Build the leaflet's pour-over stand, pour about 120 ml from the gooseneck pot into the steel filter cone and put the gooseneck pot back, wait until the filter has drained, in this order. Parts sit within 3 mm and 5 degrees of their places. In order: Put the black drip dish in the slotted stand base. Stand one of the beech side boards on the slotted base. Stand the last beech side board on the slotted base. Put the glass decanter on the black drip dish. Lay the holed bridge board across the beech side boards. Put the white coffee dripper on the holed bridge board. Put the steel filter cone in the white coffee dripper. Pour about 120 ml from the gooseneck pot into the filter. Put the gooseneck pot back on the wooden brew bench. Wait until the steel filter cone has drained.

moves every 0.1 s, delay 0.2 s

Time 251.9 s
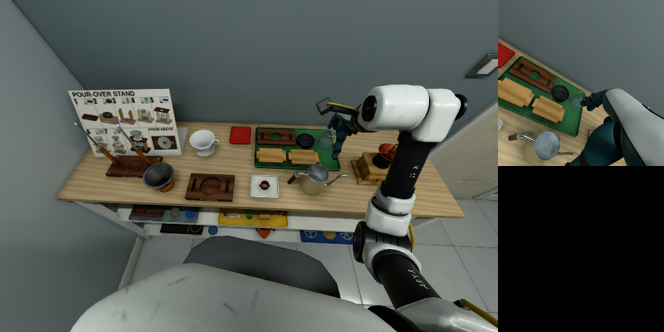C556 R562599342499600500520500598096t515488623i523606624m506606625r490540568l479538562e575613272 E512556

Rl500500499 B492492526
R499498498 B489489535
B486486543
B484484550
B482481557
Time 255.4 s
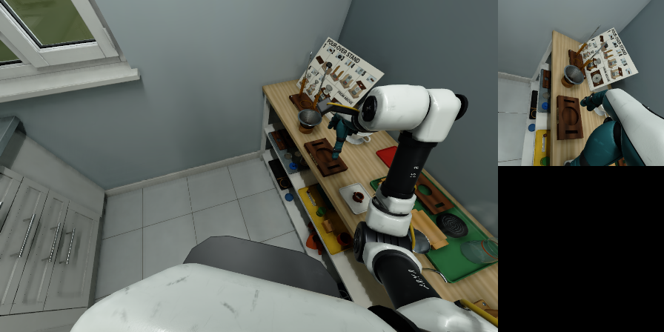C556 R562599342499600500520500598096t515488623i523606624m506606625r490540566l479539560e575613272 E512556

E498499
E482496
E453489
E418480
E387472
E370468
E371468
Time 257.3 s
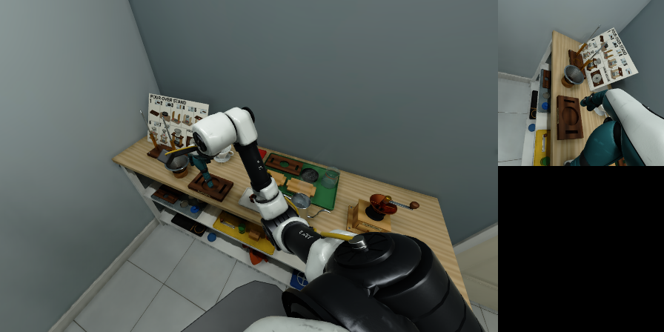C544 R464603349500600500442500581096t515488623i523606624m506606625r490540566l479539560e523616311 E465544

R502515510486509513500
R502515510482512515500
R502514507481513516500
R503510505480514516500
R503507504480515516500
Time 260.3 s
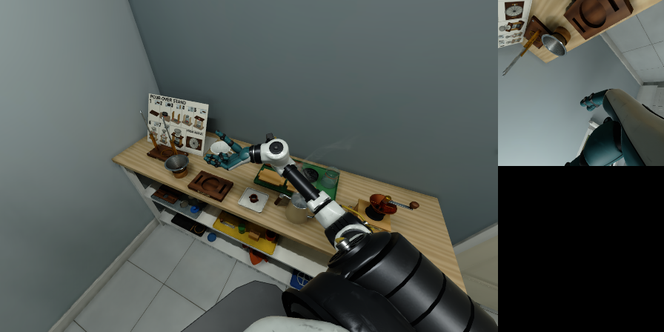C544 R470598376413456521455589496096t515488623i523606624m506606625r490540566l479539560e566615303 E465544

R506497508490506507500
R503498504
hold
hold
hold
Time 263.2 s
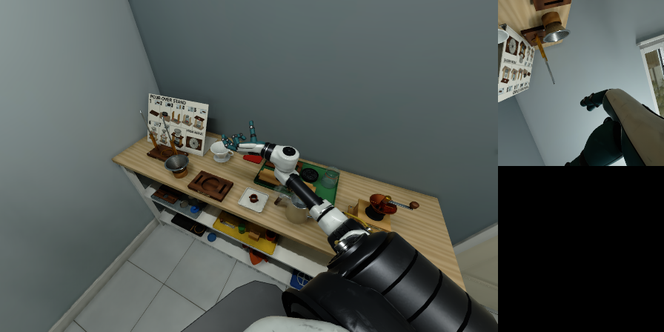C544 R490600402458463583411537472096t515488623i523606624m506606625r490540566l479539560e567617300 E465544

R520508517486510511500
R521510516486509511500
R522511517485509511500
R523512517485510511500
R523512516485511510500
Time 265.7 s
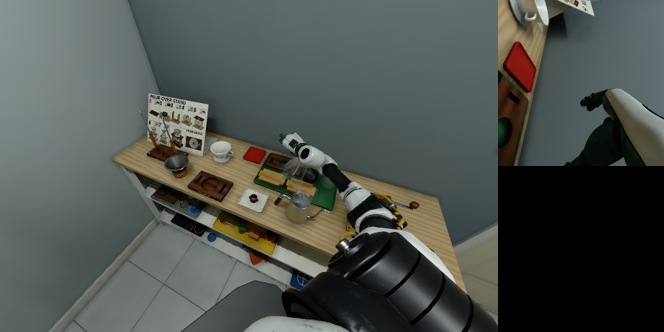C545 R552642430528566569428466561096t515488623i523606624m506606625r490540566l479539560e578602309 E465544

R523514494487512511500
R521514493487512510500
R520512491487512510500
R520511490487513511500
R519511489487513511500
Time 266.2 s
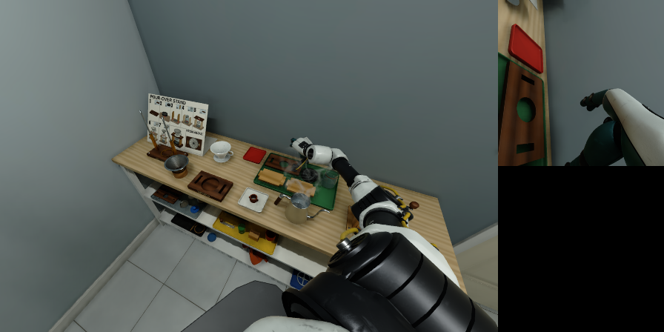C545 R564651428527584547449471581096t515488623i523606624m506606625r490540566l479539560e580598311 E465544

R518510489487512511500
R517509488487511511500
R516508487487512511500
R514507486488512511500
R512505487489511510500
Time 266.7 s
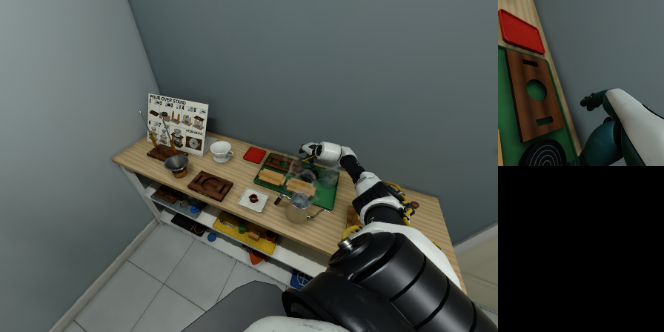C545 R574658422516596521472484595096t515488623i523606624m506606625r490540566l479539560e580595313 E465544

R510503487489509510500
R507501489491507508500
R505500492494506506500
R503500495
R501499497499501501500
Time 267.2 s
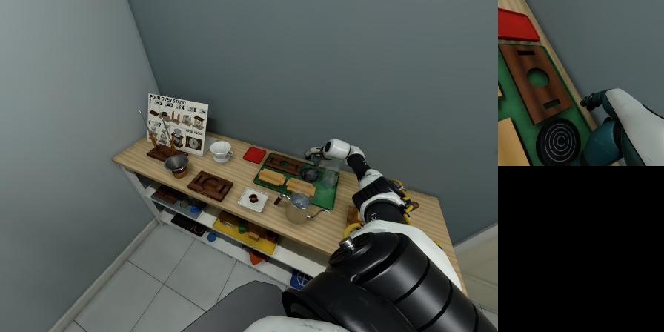C545 R579661416502600502489498599096t515488623i523606624m506606625r490540566l479539560e580593315 E465544

hold
R498497498
R498497498
hold
hold
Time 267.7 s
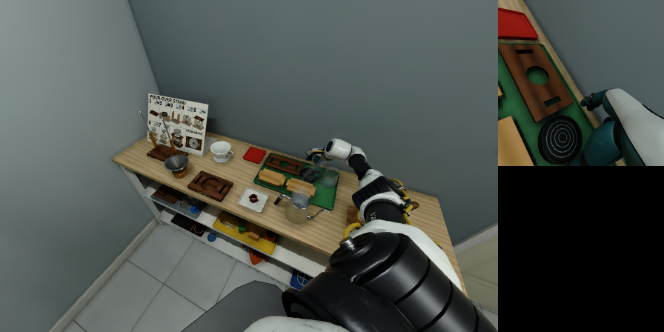C545 R579661415500600500491500600096t515488623i523606624m506606625r490540566l479539560e580592315 E465544

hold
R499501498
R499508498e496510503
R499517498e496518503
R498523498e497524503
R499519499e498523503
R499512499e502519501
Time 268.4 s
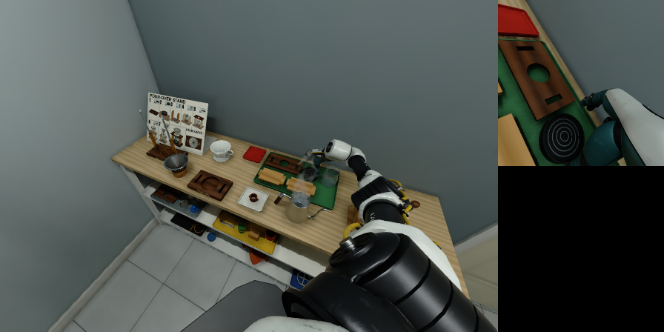C545 R580663415500600500491500600096t515488623i523606624m506606625r490540566l479539560e580593315 E465544

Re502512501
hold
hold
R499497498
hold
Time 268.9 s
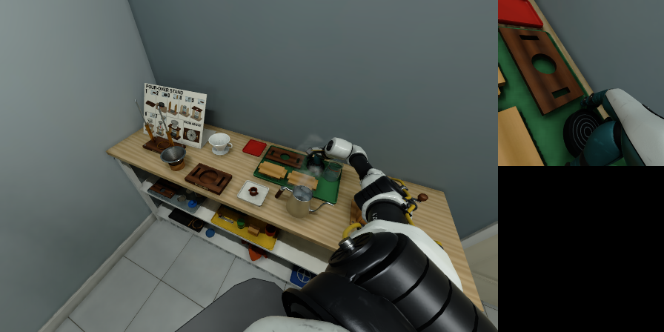C545 R581661414500600500491500600096t515488623i523606624m506606625r490540566l479539560e582592314 E465544

hold
R499495499
R499489499
R501480500
R504474502
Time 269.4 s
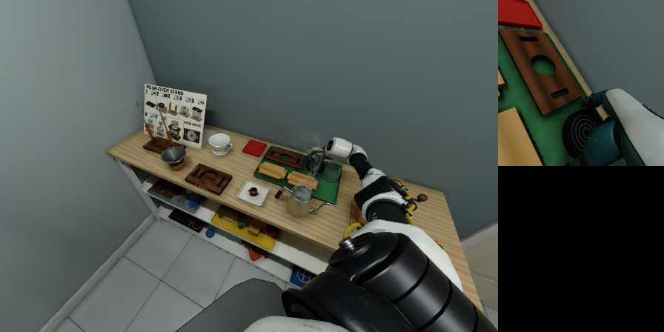C545 R580660414500600500491500600096t515488623i523606624m506606625r490540566l479539560e582592314 E465544

R508471507
R512470510499501500500
R512474510
R509480508
R504488504
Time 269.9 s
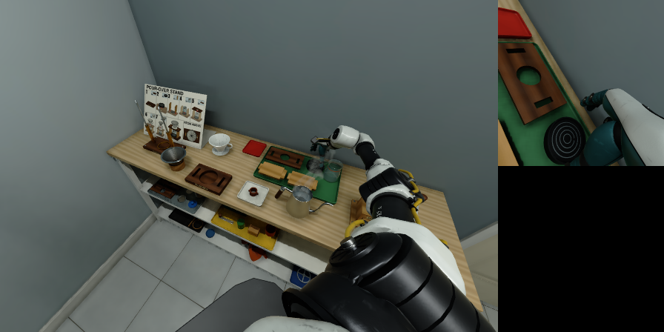C545 R584648418500600500492500600096t515488623i523606624m506606625r490540566l479539560e583587316 E465544

R501493500
hold
hold
hold
R499499498
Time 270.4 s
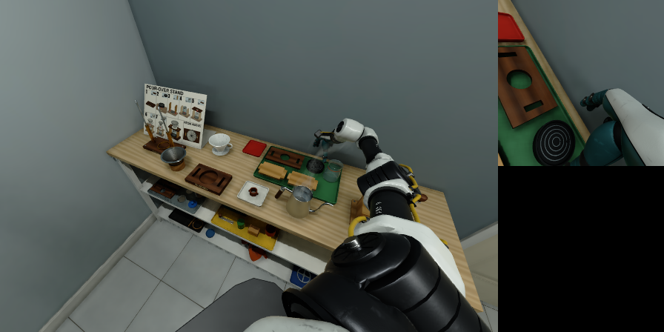C545 R587644420500600499492501600096t515488623i523606624m506606625r490540566l479539560e582584319 E465544

R499504498e497507502
R499513498e498515502
R499523498e498524502
R499525499e498526503
R499525499e498526502
R499520498e500523501
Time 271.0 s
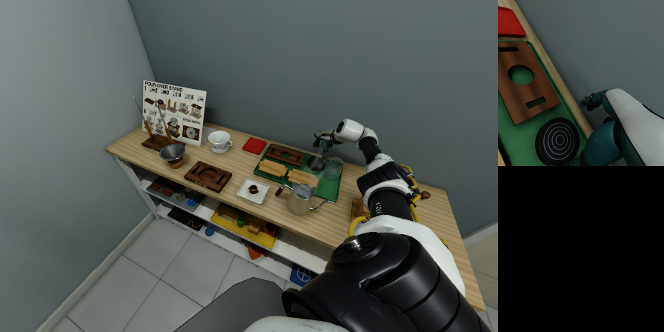C545 R587645419500600499492501600096t515488623i523606624m506606625r490540566l479539560e582584318 E465544

R499512498e503519500
hold
hold
hold
hold
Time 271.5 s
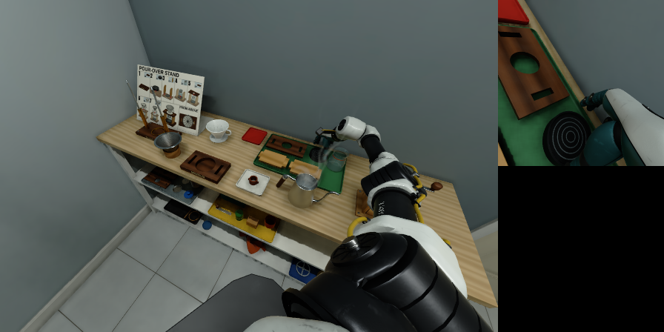C547 R589644417500600499492501600096t515488623i523606624m506606625r490540566l479539560e586584315 E465544

hold
hold
R499501498
R499505498501499500500
R499509497
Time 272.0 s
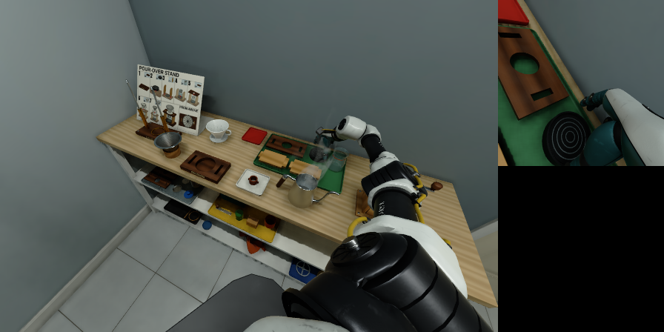C547 R589643417500600499492501600096t515488623i523606624m506606625r490540566l479539560e585583315 E465544

R500510497
R500509498
R499506498
R499503498
hold
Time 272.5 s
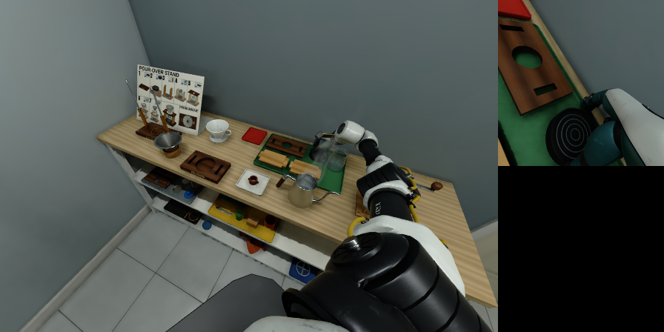C547 R589648417500600500491500600096t515488623i523606624m506606625r490540566l479539560e584585316 E465544

hold
Rt500505501i500493501m500494500
Rt500512501i500485501m500488500
Rt500513501m500488500
Rt500506500i501496500m500495500
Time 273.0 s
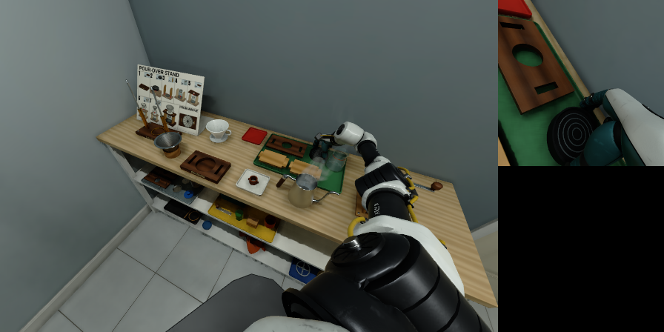C547 R589649417500600500491500600096t515491624i523601625m506603625r490540566l479539560e583585316 E465544

Rt500499500i500502500m500495500
Rt500506501i500496501m500498500
Rt500511502i499493501m500497500r500501498l500500498
Rt500517502i500492501m500495500r500500497
Rt501515501r500500497l501500497
Rm500494500r500500497
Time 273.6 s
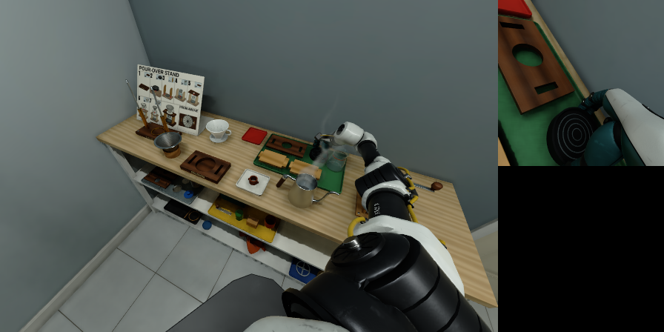C547 R589649417500600500491500600082t515497624i524594626m506594625r490540566l479539559e583585316 E465544

Rr500500497l501501497
Rr500500497
hold
Rt500513501r500500497l500500498
hold
hold
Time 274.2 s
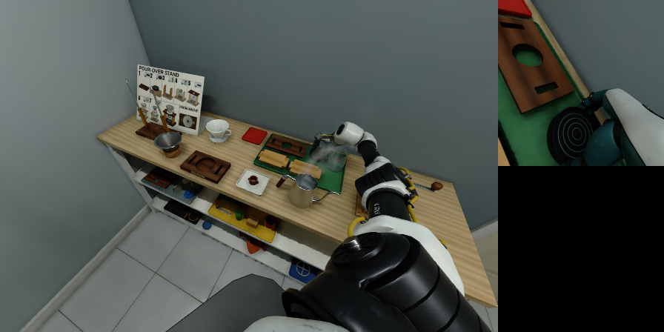C547 R589649417500600500491500600081t515498624i524594626m506594625r491540560l479540554e583585316 E465544

Rr499501498l500501498
hold
R499497497
Rr500502499l500501499
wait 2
R499493497
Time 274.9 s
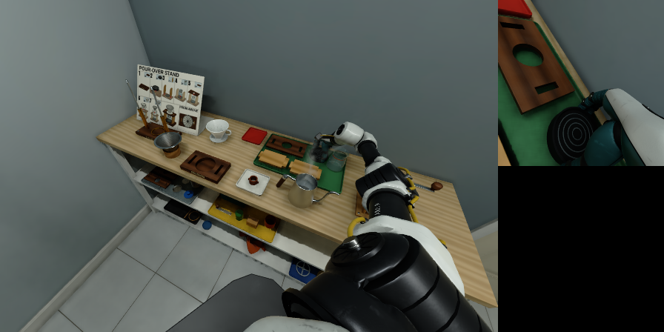C547 R589649417500600500491500600081t515498624i524594626m506594625r490541557l479541551e583585316 E465544

R499488497
R499479498
R498471498
R495463501502499500500
R490462504504497502500
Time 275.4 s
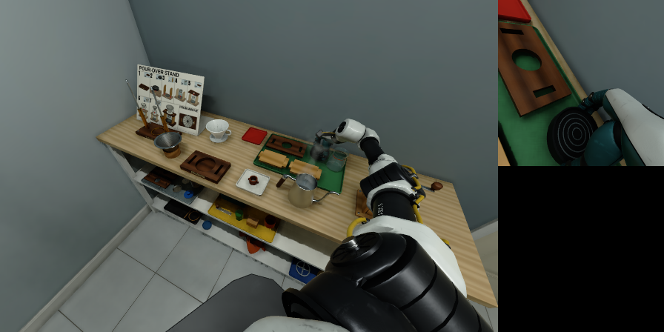C547 R589644417500600500491500600081t515498624i524594626m506594625r490543556l478542551e585584315 E465544

R482469509507495503500
R475479513509493505500
R469483517511492505500
R465482520513492506500
R463480520515492506500
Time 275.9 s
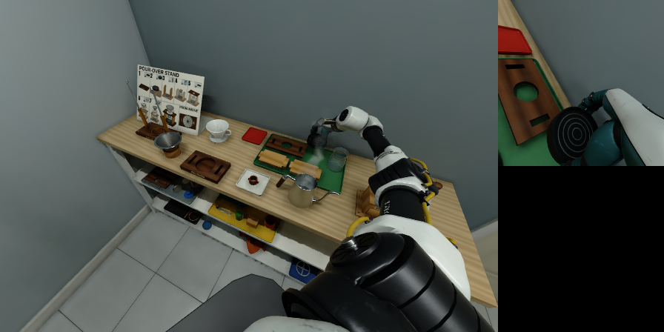C547 R581631422495599510484489598081t515498624i524594626m506594625r490543556l478542551e588580315 E465544

R462478519516493506500
R463477518516494505500
R462476518517495505500
R462474518517495505500
R462473517517496505500
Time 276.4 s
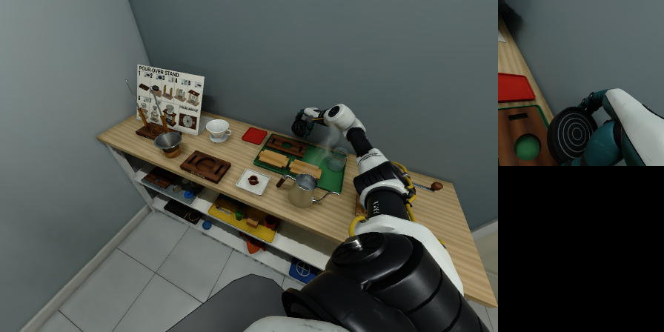C547 R563621433483593533474463589081t515498624i524594626m506594625r490543556l478542551e582585317 E465544

R461472516517498505500
R460472515517499505500
R459471513517500504500
R459472511517502504500
R457472509516503505500
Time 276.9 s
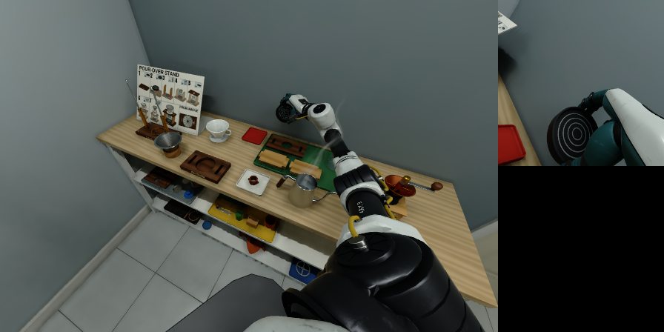C547 R543608443473578557474437574081t515498624i524594626m506594625r490543556l478542551e572591320 E465544

R457474507514505505500
R460476505512505505500
R465482502509506504500
R471486499506505503500
R474488498505505503500
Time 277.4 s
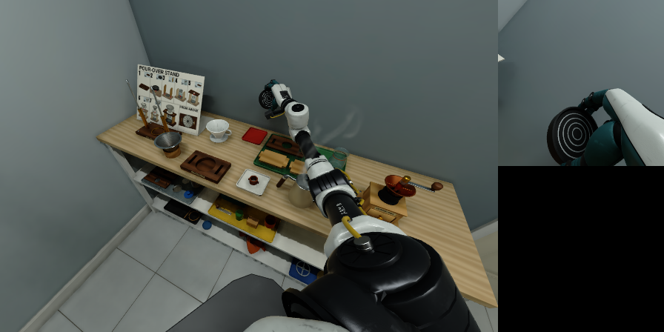C547 R523596449472560575485420558081t515498624i524594626m506594625r490543556l478542551e557598322 E465544

R476490497503505503500t501513501i498492500
R476493496502505502500
R478494495501506502500
R479496494500505502500
R479497493499505502500
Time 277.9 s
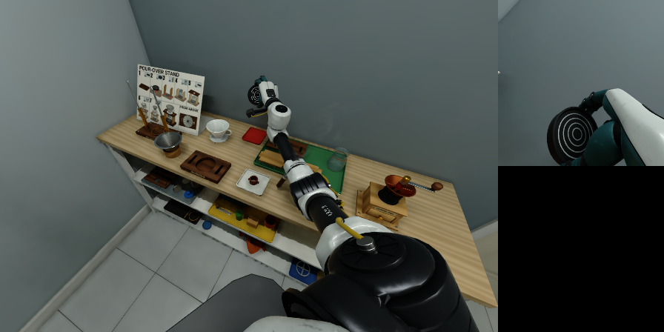C547 R511593449477554581493416554081t515498624i523594625m506594625r490543556l478542551e545602322 E465544

R479499493499505501500
R479502492497505501500
R479503491496505501500
R476506489495505501500
R474510487493505500500
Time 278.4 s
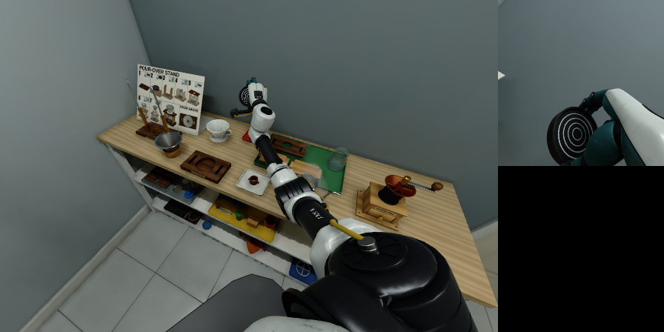C547 R501594447482556581501418557081t515498624i523594625m506594625r490543556l478542551e535605321 E465544

R468517482489506500500
R464522477485506500500
R462528473483505499500
R464530471482503498500
R467531470482502498500t499513501i500492501
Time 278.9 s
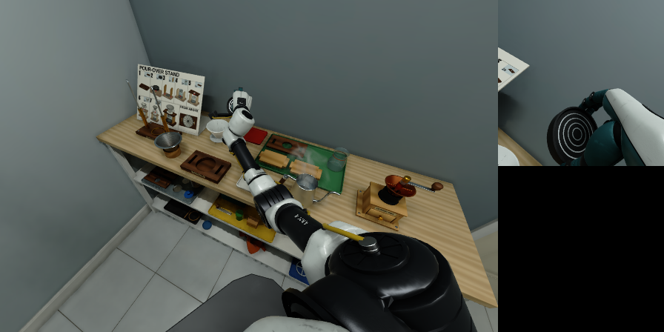C547 R486603438489570571507430571081t515498624i523594625m506594625r490543556l478542551e521608316 E465544

R469530469481500498500
R471529467481499497500
R472529466481498497500
R473528464481497496500
R475527464481497496500
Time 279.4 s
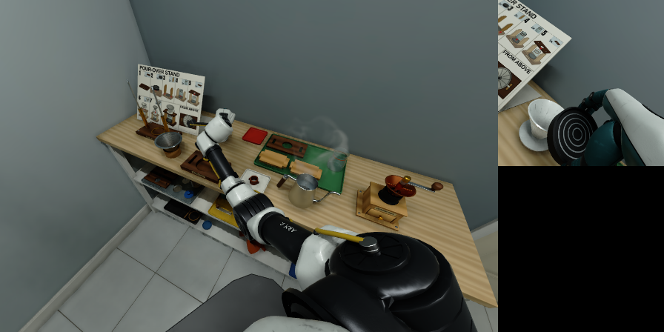C547 R471620422493589545505455589081t514498624i523594625m506594625r490543556l478542551e507609309 E465544

R477525463481496496500
R479523463482495497500
R481520465483494497500
R484517469486495497500
R488511476489496498500
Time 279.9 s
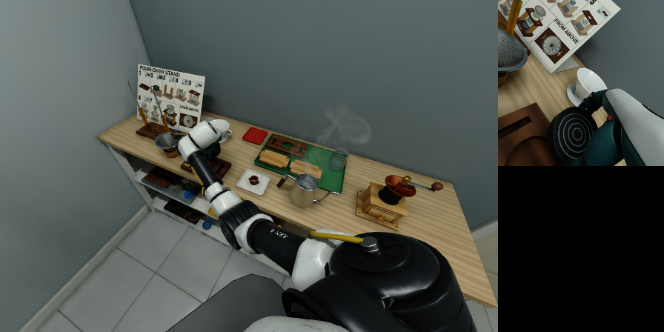C547 R461634405497598518498482598081t514498624i523594625m506594625r490543556l478542551e499609303 E465544

R492506483493498498500
R496501491496499499500
hold
hold
hold
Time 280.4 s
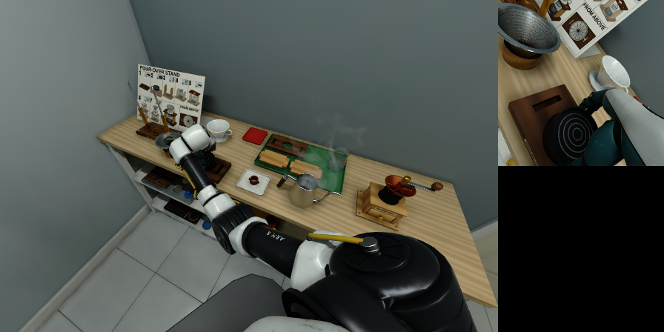C547 R455640394500600501492499600081t514498624i523594625m506594625r490543556l478542551e495609301 E465544

hold
R500498499
R501499500
Rt501513501
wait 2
R499501500
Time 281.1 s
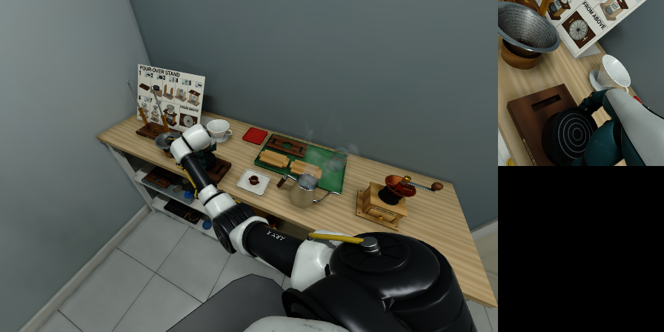C547 R456640394500600500492500600081t515498624i523594625m506594625r490543556l478542551e496609301 E465544

R498504500500499499500
R498507500
R498508500501500499500
R499509500
R499509499
R500507499
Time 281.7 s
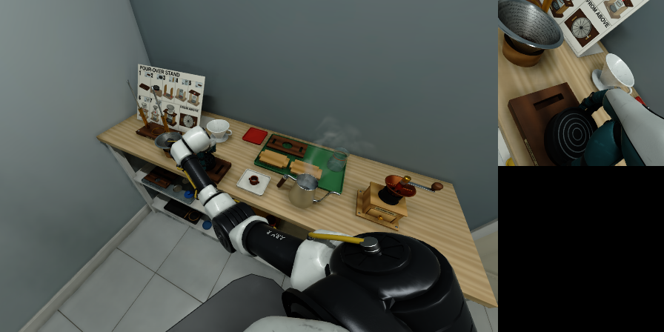C547 R455643395501600500491500600081t515498624i523594625m506594625r490543556l478542551e496608301 E465544

R500505498
hold
hold
Rt501510501i500494501m500496500
Rt500503500i500498500m500498500
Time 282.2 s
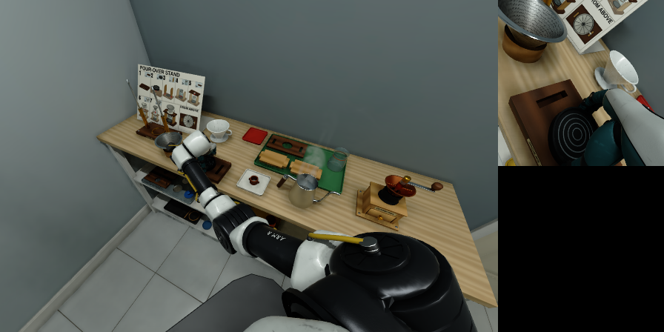C547 R455647395501600501491499600081t515498624i523594625m506594625r490543556l478542551e496609301 E465544

Rt500499500i500501500m500501500
Rt500497500i500503500m500503500
Rt500496500i500505500m500505500
Rt500493499i500508500m500510500r500500503l500499504
Rt500495500m500511500r500499504l500499503
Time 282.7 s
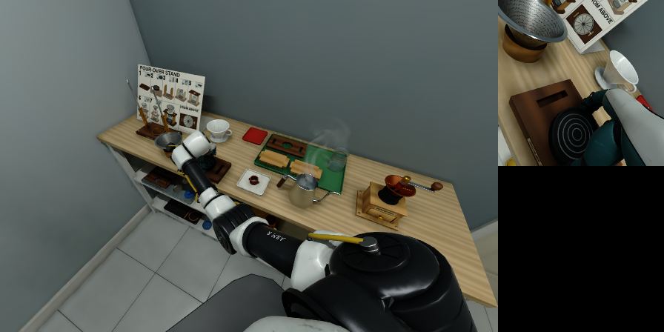C547 R455647395501600501491499600085t515495624i524596625m506595625r490543556l478542551e496609301 E465544

Ri500502500m500509500r500498507l501498505
Rt500501500m500505500l500500503
Rt500503501m500501500r500499506l501499505
Rt500507502i500497501m500495501r500500502l500499503
Rt500509503i500496501m500493501r500501498l501500499
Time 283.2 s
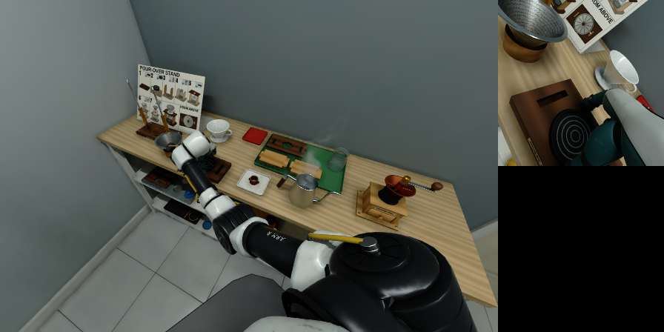C547 R455647395501600501491499600096t515489623i524603625m506606625r490541563l479540556e496609301 E465544

R500499499t500506502i500497501r500500497
Rt501502500m500496500r500500497
Rt500499500i500501500m500498500r500500497l500500498
Ri500502499m500499500
R500496499t500497499m500501500r500501500l500501500
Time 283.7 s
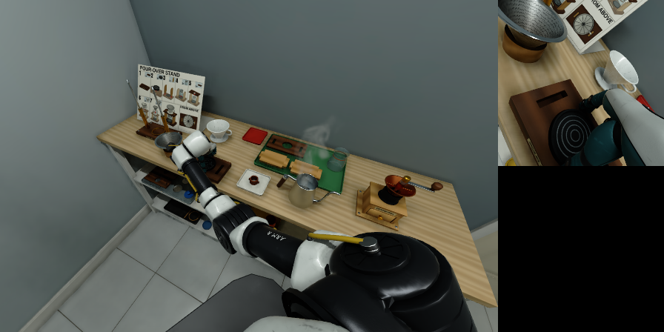C547 R455647395501600501491499600090t515496625i524600626m506602626r490541563l479540556e496609301 E465544

R500490498r500500502l500500501
R504480499500500499500i500504499l500500502
R512470499499502497500t500497499i500505498m500501500r500500502
R526472500499504494500r500500502l500500502
R542483500498506491500i500503499
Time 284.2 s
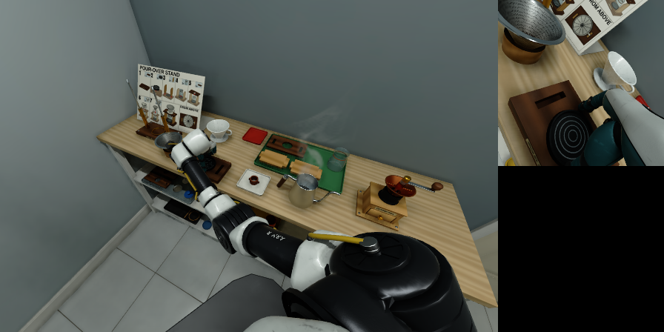C547 R455644395502600501491499600092t515493624i523598627m506603625r490541562l479540556e496609301 E465544

R554494500498507488500r500500502l500500502
R557497500497508487500
R557499500497509486500
R556498500498509486500r500499501l501499501
R558499500498509486500
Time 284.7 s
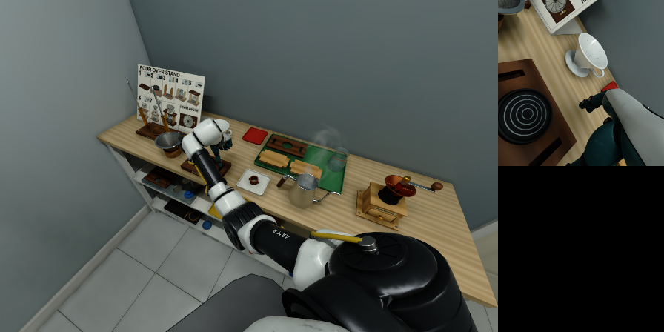C547 R477637396517598497502503600096t514491623i523601626m506603625r490541565l478540559e502611304 E465544

R557499500498508487500
R557499500497508487500
R557500500497509486500
R557499501497509486500
R557499500498508487500
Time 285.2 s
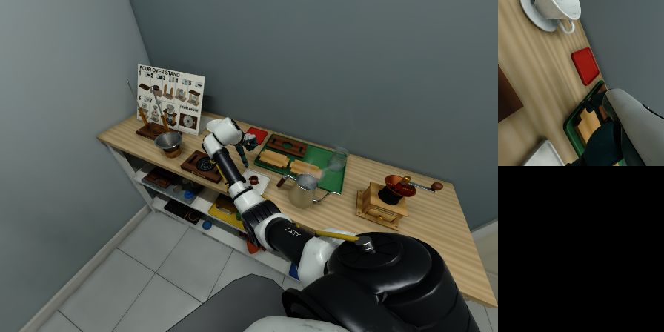C547 R506637396538592489517505598096t515491623i523601626m506603625r490540566l479539560e514614307 E465544

R558499500498508487500
R558499500498509486500
R556500500497509487500
R551499501498507488500
R543499500498506490500
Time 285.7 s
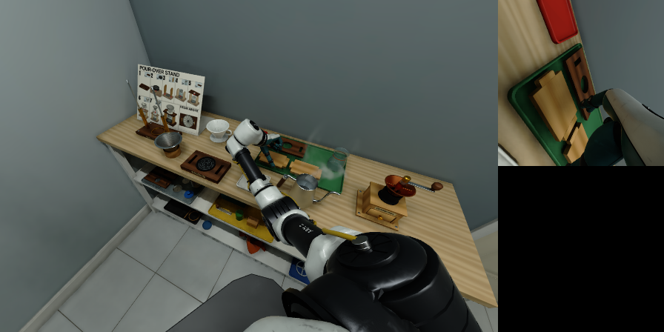C547 R536637397555580478533503594096t515491623i523601626m506603625r490540566l479539560e528614311 E465544

R530499500499504493500
R516498499500502496500
R506498499500501498500
hold
hold
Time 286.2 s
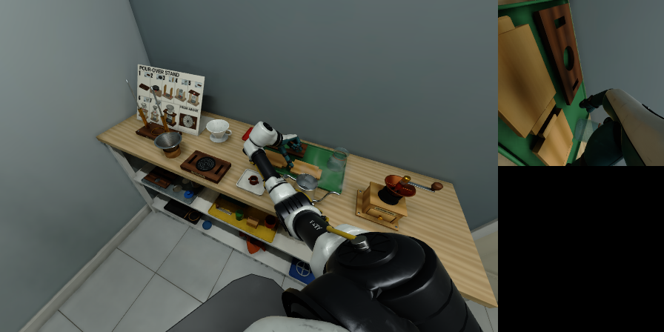C547 R554638397564571471542500591096t515491623i523601626m506603625r490540566l479539560e535613313 E465544

hold
Ri499502499m500494500
Rt500499500i496503499m499471494
Rt501498500i494504498m499449474
Rt501498500i494505498m500453458
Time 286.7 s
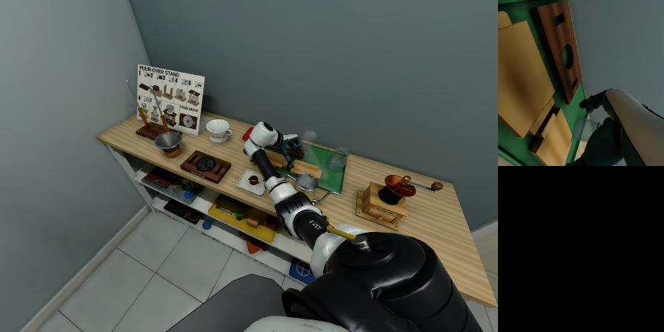C547 R555637397564571470542500591096t515491623i523601626m506602625r490540566l479539560e536612313 E465544

Ri498503499m500473460
Rt500499500i498503499m500492480
Rm501497490
Ri498501500m501499495
Rt500506501i499496501
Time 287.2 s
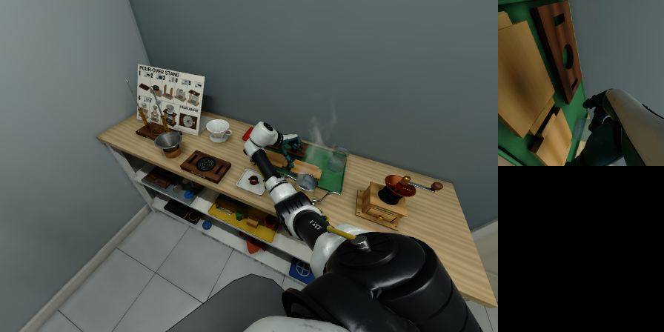C547 R555637397564571470542500591072t515488623i517605624m506545580r490540566l479539560e536612313 E465544

R500502498i499495501
R500507498t500507502i500496501m500500499
R500516499t500512503i500492502m500500497r500500498l500500498
R500520499t500503501i500501500m500500499r499500500l500500499
R499521499t500508501i500494501m500500498r500501498l500501498
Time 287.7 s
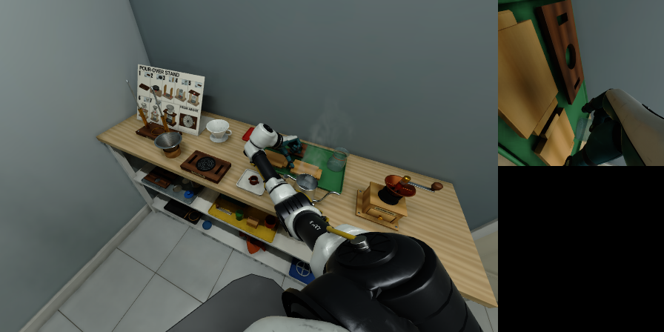C547 R555639397564571470542500591062t515493624i515597626m507544575r490540566l479539560e536613313 E465544

R499518498t500514501i500486501m500500497r500500497l500500497
R500514498t500497499i500503499m500500501r500500501l500500501
R500510498t500488497i500513497
R500506498t502483497i501518497r500500502l500500502
Rt503504499i500506499r500500501l500500501
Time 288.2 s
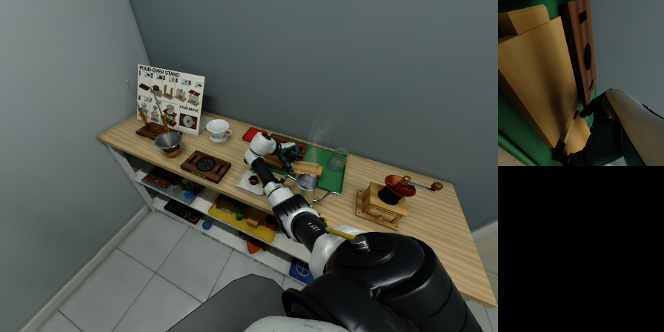C547 R555649398564570470542499591047t513505626i514590627m507544572r490540564l479539558e534614312 E465544

Rt503506501i500499500
Rt503511502i500489502m500500499r500500499l500500499
R500498499t501507501i500489502m500500498r500500498l501500498
Rt500510501i500489502m500500497r500500497l501500497
Rt500512501i500489502m500500497r500500497
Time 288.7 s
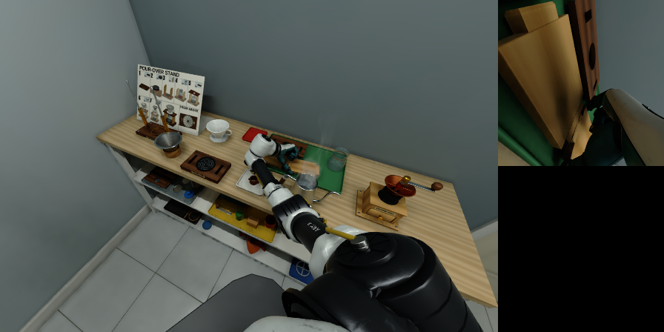C547 R555650397564571470542500591056t515500625i515597626m507544573r490540565l478539559e534614312 E465544

Rt500512501i500488501m500500497l500501498
Rt501513501i501487502m500500497r500501498
Rt501515501i501486502r500501498l500501498
Rt501516501i501485502m500500498
Rt500517500i500483501r500501498
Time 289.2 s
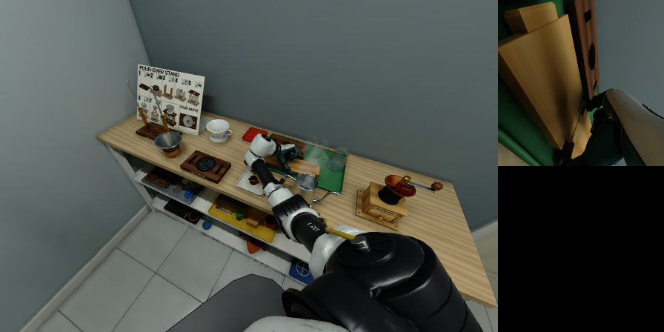C547 R555651397564571470542500591055t515500625i515596626m507544568r490540562l479540555e534614312 E465544

Rt500518500i500482501l500500499
Rt500520500i501481501m500500499
Rt500520500i501479501r499501499
Rt500522500i501478501m500501498r499501499l500501499
Rt500523500i501477501r500501498
